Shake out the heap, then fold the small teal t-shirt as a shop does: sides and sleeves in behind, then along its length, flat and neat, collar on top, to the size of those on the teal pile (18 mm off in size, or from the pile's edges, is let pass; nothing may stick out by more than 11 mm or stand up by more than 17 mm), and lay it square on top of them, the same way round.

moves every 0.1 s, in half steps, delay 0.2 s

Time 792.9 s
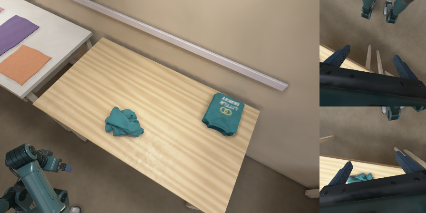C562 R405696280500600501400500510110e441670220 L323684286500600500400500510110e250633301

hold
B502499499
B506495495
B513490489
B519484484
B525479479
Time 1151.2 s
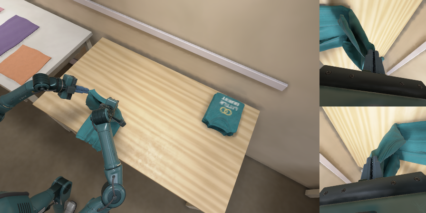C562 R453706359501577563462559429003e468693258 L415704379561574529538441571003e317692337

R490500481 L490500481 B511501500
R490502481 L490500480 B511501500
R488500479500500500500 L488500479 B512500500
R489500477 L489500477 B512500500
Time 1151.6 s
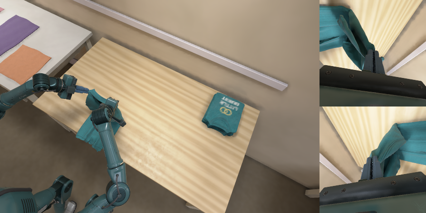C562 R452707359501577563462559429003e472694259 L415704380561574529538441571003e316692341

R489500477 L487500476 B513500500
R487500476 L485500476 B514500500
R488498474e512498485 L485500476 B515500501
R488500474e512496483 L488500473 B515500501
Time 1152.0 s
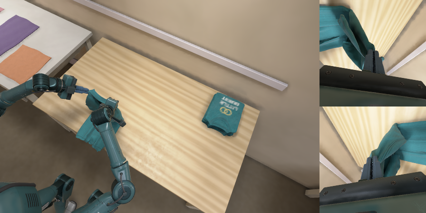C562 R452706359501577564462559429003e477695261 L415704379561574529537441571003e314693346

R486500474 L487500472 B515500500
R485500471 L485500471 B516500500
R485500471 L485502471 B516501500
R485500471 L484500473 B516501500
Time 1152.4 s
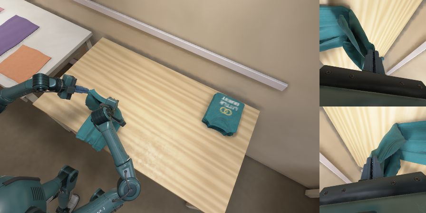C562 R452706359501577564462559429003e483695264 L415704379561574529537441571003e314694352

R483500471 L483500471 B517500500
R485500469 L483500469 B518500500
R485502471 L485500469 B517500500
R483500471500500500500 L483500469 B517500500
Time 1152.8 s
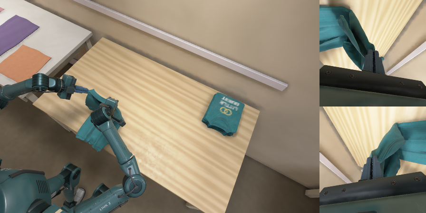C562 R452706359500577564462559429003e488696267 L415704379561574529537441571003e313694358

R483500469 L482500468 B517500500
R485500469 L483500469 B518501500
R485500469 L485502469e482494498 B518501500
R483498469 L483500469 B518500500
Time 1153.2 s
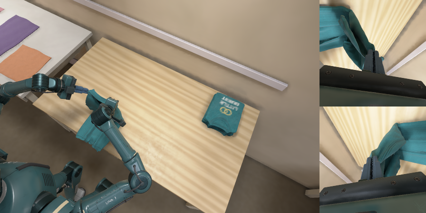C562 R452707359500577564462559429003e493697271 L415704379561574529537441571003e313694364

R483500469 L483500469 B517500500
R485500469 L483498469 B517500500
R483500471 L483500469 B517500501
R485500471 L485500469 B518500501
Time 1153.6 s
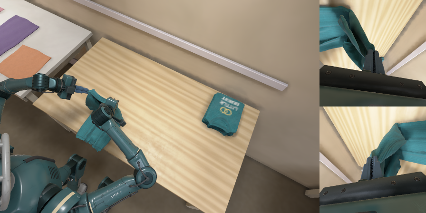C562 R452706359500577564462559429003e497697274 L415704379561574529537441571003e312693369

R485500471 L485502471 B517500500
R485500471 L484502473 B516501500
R485500471 L485500471 B516501500
R486500474e506494489 L485498471 B516500500
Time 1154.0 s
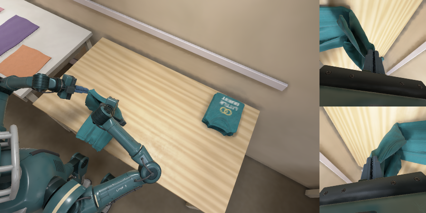C562 R452706359500577564462559429003e502697280 L415704379561574529537441571003e313693376

R488502474 L486500474 B515500500
R486500474500500500500 L488500474 B514500500
R486498474 L486500474 B514500500
R489500477 L487500476 B514500500
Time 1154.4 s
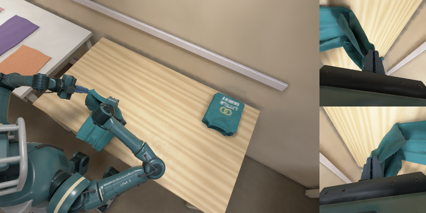C562 R452707359500577564462559429003e506696284 L415704379561574529537441571003e314693381

R489500477 L489500477 B513500500
R486500478 L488500479 B512500500
R488500479 L488500479499500502500 B511500500
R491500482 L490500481 B511501500
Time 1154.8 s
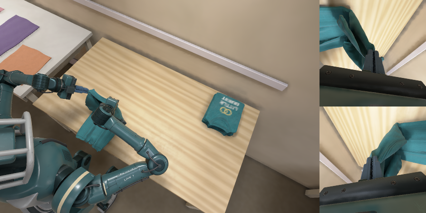C562 R452707359500577563462559428003e509696288 L415704379561574529537441571003e315693386

R491500484 L491500482 B510501500
R491498484 L491500484 B509500500
R491498484 L493500485 B508500500
R495500485 L494500487 B508500500
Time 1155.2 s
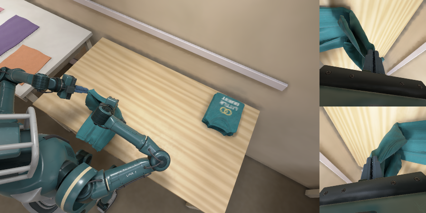C562 R452707359500577563462559428003e511695291 L415704379561574529538441572003e317692389

R493502489 L493500489 B507500500
R494500492 L493500489 B506500500
R495500490 L495500490 B505500500
R494500492 L496500492 B504500500
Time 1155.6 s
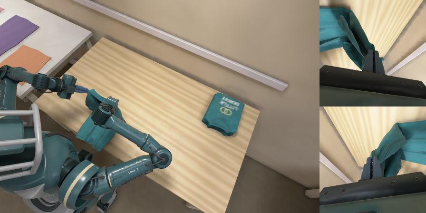C562 R452707359500577563462559428003e513695294 L415704379561574529538441572003e318692392

R498500495 L498500495 B504500500
R499500497 L498500495
R499500497
hold
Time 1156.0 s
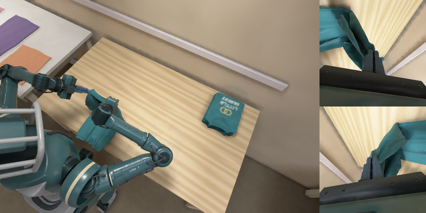C562 R452707359500577563462559428003e514695295 L415704380561574529538441572003e318692393

hold
hold
hold
hold
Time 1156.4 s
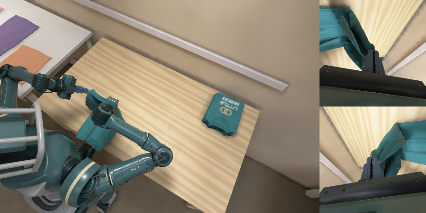C562 R452707359500577563462559428003e514695295 L415704379561574529538441572003e318692393

hold
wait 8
R510504520495500502500 L512504521494500504500
R520510539487500506500 L524510540487500506500
R525512549485500507500 L529514550485500507500
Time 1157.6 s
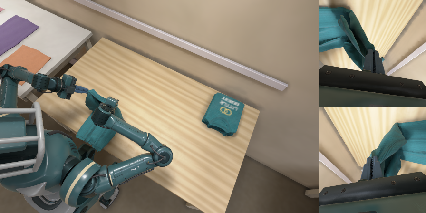C562 R452707359500578563462558428003e513695295 L415704380561574528538442572003e319692393

R523512548485502507500 L527512550487500508500
R523516544485502505500 L524516545488500509500
R522522540488502504500 L523524542489498507500
R523526538490502505500 L521526542492498506500
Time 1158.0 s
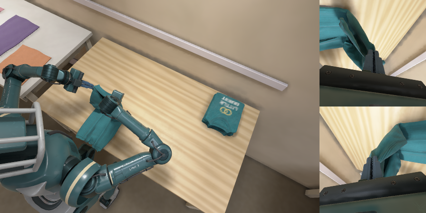C562 R457709370496584554459548423003e511697299 L421707390556580520541452577003e324694395

R521526537490500505500 L522526540492498506500
R518528534489500502500 L521528537491500507500
R517530531489502502500 L518530534491500507500
R515530531489502502500 L516530533491498507500
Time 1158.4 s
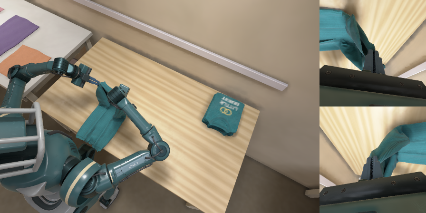C562 R462715378494588547457540419003e510699303 L426712399552584515543460581003e329696396

R517528531489500502500 L517530531491498507500
R517530529489500502500 L517532531491498507500
R515530529490502503500 L517532531492498506500
R513532528490502503500 L517532529494500506500
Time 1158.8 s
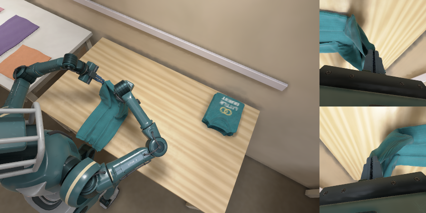C562 R466721385493592539456532416003e507700307 L429719406547588509544468584003e334698396

R514534526489500502500 L515534529494500506500
R515536524489500502500 L513536528493498508500
R513534524489502502500 L514536526491498507500
R512534526489502502500 L516536527491500507500
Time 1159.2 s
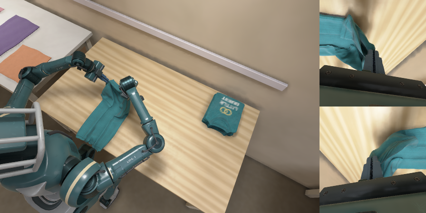C562 R469728391491595531455524414003e504702311 L432726412542590504545475586003e340700396

R512536526489500502500 L515538529491500507500
R514542526487500502500 L515544529491500507500
R515548529486502504500 L517552529490498509500
R515552529486502504500 L517556531492498510500
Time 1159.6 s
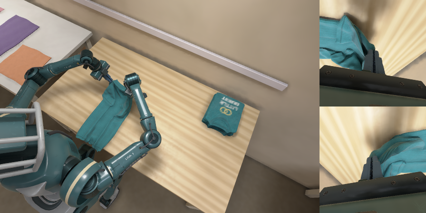C562 R471735396490597524454517413003e501703315 L435733418538593499546483587003e345701396

R514554526484500503500 L515554531492500510500
R512546521487500502500 L513546524492500510500
R509538518489500500500 L510540519493500508500
R508536513491500501500 L509538516494500506500
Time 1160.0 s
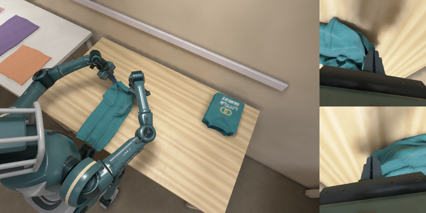C562 R475747402488599512453505412003e491704323 L439746425530595491547493588003e358704394

R506534513491500501500 L507536515494498506500
R504530512491500501500 L507532511495498507500
R503524510 L506526508496500505500
R502514505498500499500 L502514505
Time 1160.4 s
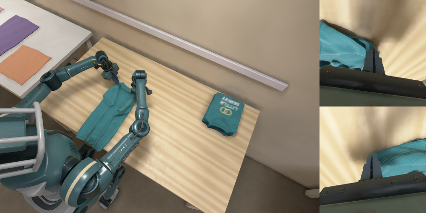C562 R477755406487599505453498412003e484704329 L441754428525596486547500589003e367705391

hold
hold
hold
hold
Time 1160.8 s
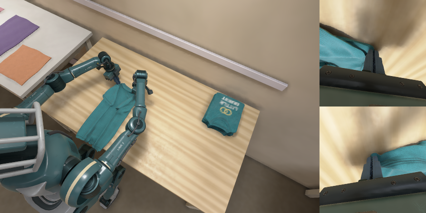C562 R477757407487599503454497411003e482704330 L441757429524596485547502588003e369705391

R500502500498500499511 L501502503500500500511
R501502503498500499523 L502502505502500501523
R503498510 L506498508
R506492513500500500513 L507494511500500500519
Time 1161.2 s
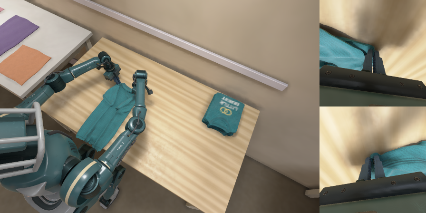C562 R477758407488599502453496412019e481704331 L441757429524596486547502588013e370705390

R506484513503500499500 L507488511500500500500
R507480511505500498503 L505480510503500499504
R504476506 L502474507505500498500
R503472503504500499500 L499474502505500498500
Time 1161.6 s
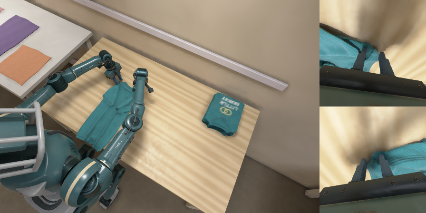C562 R479755409488599504453498412035e479702332 L443754432524596486547501588035e373702389

R500470500506500500500 L496474501505500498500
R500470494506500500505 L493470495505502498505
R493466478507492498500 L486466480509508499500
R486464461512482496500 L475462463513516498500
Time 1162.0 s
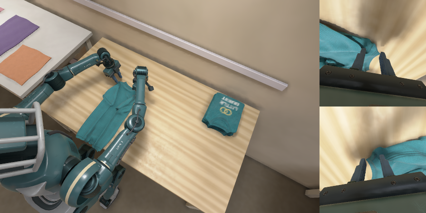C562 R479749409489599508453502412040e483700330 L442749432526596490547496588040e368701391

R480462448513478494500 L468462453515522499500
R480460444512476496500 L467462448517522500500
R477460445512476496500 L467460448516522502500
R478464448513478494500 L468462453515522501500
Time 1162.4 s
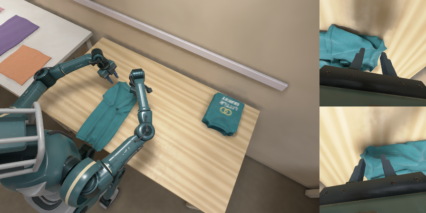C562 R475740399490598515467511406040e496701320 L436740422526597498559486580040e354700395

R487476466508486496500 L479474469508514501500
R496492488
L501500498499502502500
hold
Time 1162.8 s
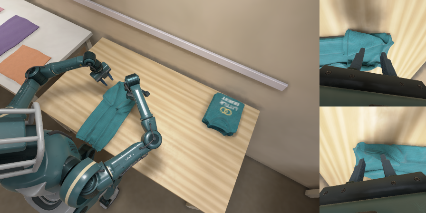C562 R472735392491597521478518404040e502701313 L432735416525597502566481572040e347698396

R498500499500498500515 L500500500500502500492
R494500500501486496500 L494502498504514499500
R489502500502472494500 L487506495508528501500
R485502501503464492500 L482508491510534501500
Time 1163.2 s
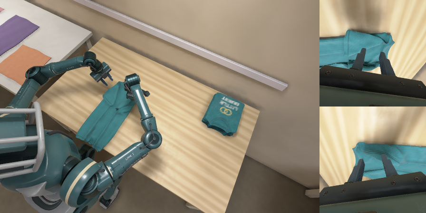C562 R471735392491598520482518403053e502701313 L431735415525597502570480569032e347698396

R485504501503464492500 L480510491509536503500
R485504499505464493500 L482510490509538503500
R485504499504464495500 L482508491508538501500
R485504499502464494500 L482508491508536501500
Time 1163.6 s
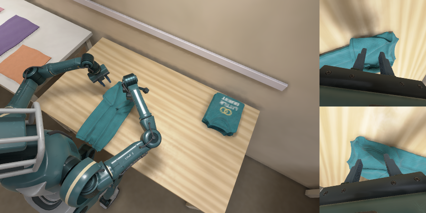C562 R468736392491598520509521403055e501701314 L428737414524597503586478546032e343699396

R485504501503464492500 L482508491509536503500
R485504499503464492500 L482508491509536503500
R487504500503464492500 L482508491510536501500
R485502499503464492500 L482508491510536501500
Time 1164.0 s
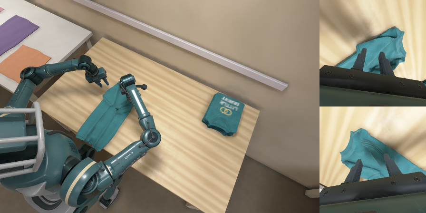C562 R465737392491598520535522409055e501701315 L424739412523597503595477520032e339700396

R485502499503464492500 L482508491509536503500
R485504499505464493500 L482508491508536503500
R485504499505464493500 L484510492508536503500
R485504499502466494500 L484508492508538503500
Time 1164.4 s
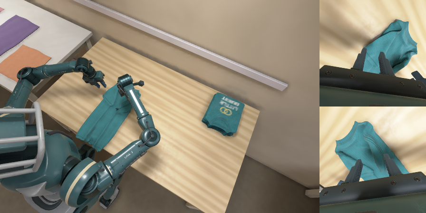C562 R462737391491598520557521421055e500701316 L420740410522597504597478496032e336700396

R487502502502468494500 L484508492508536501500
R491502501501478496500 L489506494506522500500
L494502498502508501500
hold
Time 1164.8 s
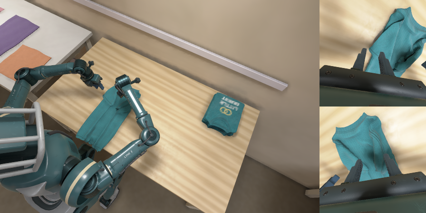C562 R459738391491598520576520438055e499701317 L417742408522597504593480468032e331701396

R500500500500500500500
R498502499501500498475 L502500501
R484512498498492493500 L503512497502504501500
R467524497496484488500 L506524496502506501500
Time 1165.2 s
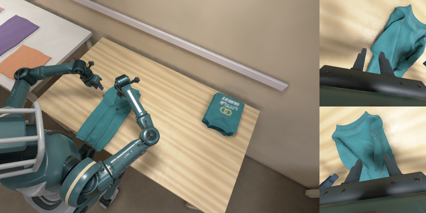C562 R459738391491598520577520439055e499701317 L416742408522598504593480468032e331701396

R457530495495480483500 L506532496502508501500
R457532495495480483489 L505532498502508501500
R469534498494482487500 L505528498502508501500
R485536499494488492500 L503522499
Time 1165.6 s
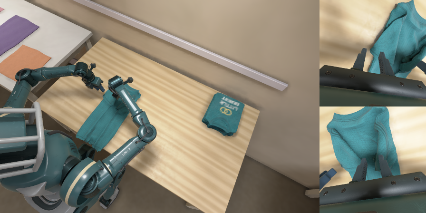C562 R452743390498599517585511448026e496701320 L418747408521598504591481463032e332703395

R494536500496490492500 L503522499502504501500
R494534500498490493500 L503522499
R494536500498490493500 L503520499502502501500
R496534501496490494500 L503520499501502503500
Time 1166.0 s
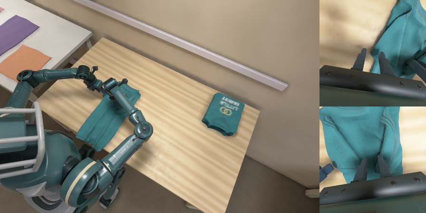C562 R448752390504599514590502457026e491704324 L418753407521598504590482459032e333705395

R503522497 L501516498
R509510493 L500512500
R517506489 L500510500
R514504490 L500510500
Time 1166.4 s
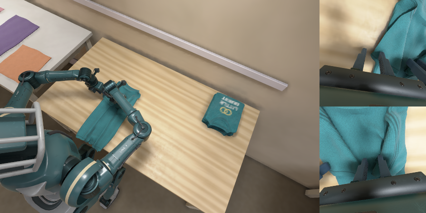C562 R449757390506599512592499461026e491705324 L419756407520598505589484458032e333707395

R511508493 L500512500e500500500
R503512497 L499514502e500500500
Le500500500
R500504500
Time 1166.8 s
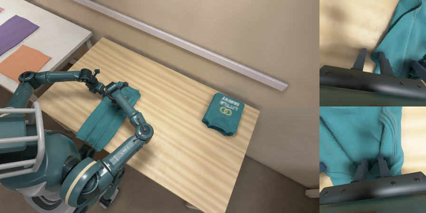C562 R451758388506599512592499461026e493706322 L419759407520598505589484458032e333707395

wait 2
R504504499500500500493 L503504499500500500493
R507504498500500500474 L505504498500500500486
R512504496 L510504495
R513502494 L510504497500500500478
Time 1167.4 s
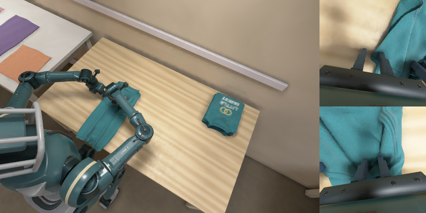C562 R451759388506599512592499461020e493706322 L419759407520598505589484458027e334707395

R510502495 L512502496
L513500494
L510500495
hold
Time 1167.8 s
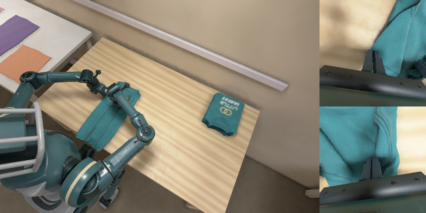C562 R453758387506599512592499461002e494706320 L421759406520598505589484458002e335707395

hold
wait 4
R499496502502500501500 L499490502
R497488503501500503500 L499478504
R491484507502500505500 L499466508499502496500
